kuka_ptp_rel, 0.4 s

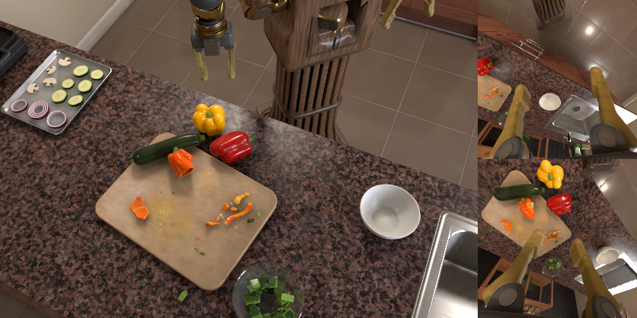R joints 160 3 -47 68 17 -92 -26, 408 -472 348, 9 1 -100, 30 95 4, 46. L joints 153 -15 32 39 -3 -110 34, 433 -7 382, 0 0 -100, 0 100 0, 100. Torso joints 348. Camera 1108 -636 1123, -50 14 -85, 33 94 -3

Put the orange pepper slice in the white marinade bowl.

R: PTP_REL {A1 -1.29, A2 1.89, A3 -3.15, A4 3.40, A5 4.88, A6 7.09, A7 10.82}
L: PTP_REL {A1 0.07, A2 0.06, A3 0.01, A4 0.14, A5 0.00, A6 0.06, A7 -0.01}
